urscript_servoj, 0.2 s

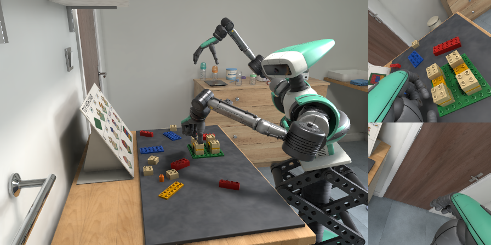R joints 142 54 -76 87 -92 103 -148, 541 -277 312, 0 -1 -100, 100 0 0, 96, tips 15 -12 123, 21 106 124, 4 106 125, -13 107 122, -28 104 102. L joints 127 77 -94 101 120 -75 -38, 518 292 78, -1 0 -100, -45 89 0, 12, tips 17 -28 107, 18 -66 107, 7 -43 73, -10 -40 62, -22 -40 55. Torso joints 121. Base. Camera 391 1316 513, 16 -93 -32, -99 -17 -1
servoj([2.4867, 0.9412, -1.3239, 1.5178, -1.6046, 1.7897, -2.5783]) # right
rq_move(0) # right
set_thumb([0.015, -0.012, 0.123]) # right
set_index([0.021, 0.106, 0.124]) # right
set_middle([0.004, 0.106, 0.125]) # right
set_ring([-0.013, 0.107, 0.122]) # right
set_little([-0.028, 0.104, 0.102]) # right
servoj([2.2148, 1.3399, -1.6395, 1.7611, 2.1018, -1.3098, -0.6705]) # left
rq_move(224) # left
set_thumb([0.017, -0.028, 0.107]) # left
set_index([0.018, -0.066, 0.107]) # left
set_middle([0.007, -0.043, 0.073]) # left
set_ring([-0.010, -0.040, 0.062]) # left
set_little([-0.022, -0.040, 0.055]) # left
set_torso([0.121])
set_base([0.000, 0.000, 0.0000])

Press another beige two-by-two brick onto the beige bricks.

servoj([2.4870, 0.9398, -1.3243, 1.5165, -1.6049, 1.7902, -2.5783]) # right
servoj([2.1946, 1.3471, -1.6535, 1.5860, 2.0926, -1.3381, -0.7834]) # left
rq_move(223) # left
set_index([0.018, -0.065, 0.107]) # left
set_middle([0.007, -0.044, 0.074]) # left
set_ring([-0.010, -0.040, 0.064]) # left
set_little([-0.022, -0.040, 0.058]) # left
set_base([0.000, 0.000, -0.0004])
